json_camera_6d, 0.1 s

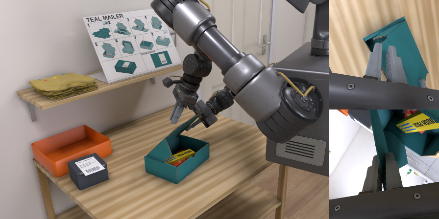R 93 71 1352, -77 55 -31, 61 78 -13, 7. L 33 33 1149, -35 85 39, -20 -48 86, 9. Camera 714, -6 -93 -37
{"right": {"position": [0.093, 0.071, 1.352], "rotation": [-0.167, 0.292, 0.942, 0.610, 0.781, -0.134], "gripper": 0.007}, "left": {"position": [0.033, 0.033, 1.149], "rotation": [-0.915, -0.224, -0.337, -0.197, -0.479, 0.855], "gripper": 0.009}}

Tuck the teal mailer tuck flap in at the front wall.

{"right": {"position": [0.093, 0.073, 1.354], "rotation": [-0.166, 0.294, 0.941, 0.610, 0.780, -0.137], "gripper": 0.000}, "left": {"position": [0.042, 0.020, 1.182], "rotation": [-0.884, -0.029, -0.466, -0.418, -0.396, 0.818], "gripper": 0.027}}
